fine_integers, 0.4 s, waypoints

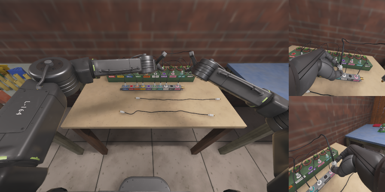R 643 -248 1081, 65 35 -67, 48 -88 0, 3, tips 13 28 104, 13 49 105, 6 37 53, -9 36 47, -18 35 43. L 650 -96 1083, 28 -69 -67, -93 -37 0, 4, tips 14 -27 104, 14 -49 105, 6 -38 53, -8 -36 47, -18 -35 43. Base. Camera 135 -1 1409, 68 1 -73, 1 -100 0
64278,-24806,108125,-26206,-6643,-11609,304,1324,2771,10385,1348,4930,10540,577,3740,5272,-853,3593,4703,-1830,3519,4258,64956,-9592,108272,20839,-14057,9315,360,1385,-2735,10420,1354,-4893,10546,581,-3818,5280,-834,-3609,4698,-1808,-3484,4267,0,0,0

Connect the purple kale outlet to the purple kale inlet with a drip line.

64143,-24576,108252,-26225,-6669,-11623,0,1404,3943,9994,1518,3859,10154,574,3744,5267,-905,3542,4670,-1774,3436,4316,64825,-9333,108347,20842,-14053,9317,0,1450,-3859,10076,1526,-3788,10147,579,-3824,5279,-860,-3594,4622,-1752,-3404,4330,753,-1014,193
